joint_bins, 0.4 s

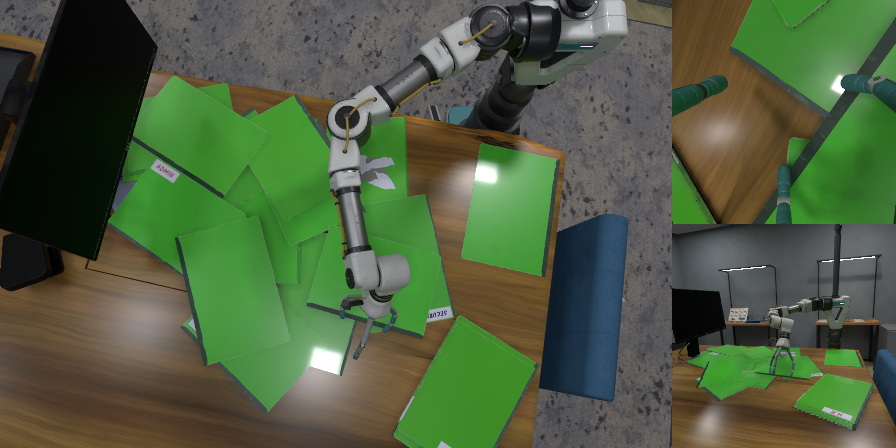R joints 80 61 -76 71 -115 63 31, 737 -493 36, 44 -19 -88, -84 25 -48, 126, tips 0 -69 200, 60 34 199, -60 35 200. Torso joints 262. Base. Camera 782 -572 1418, -25 1 -97, 1 100 1

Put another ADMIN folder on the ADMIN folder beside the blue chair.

126 134 129 138 128 127 133 184 128 128 128 128 128 128 128 129 127 128 128 128 128
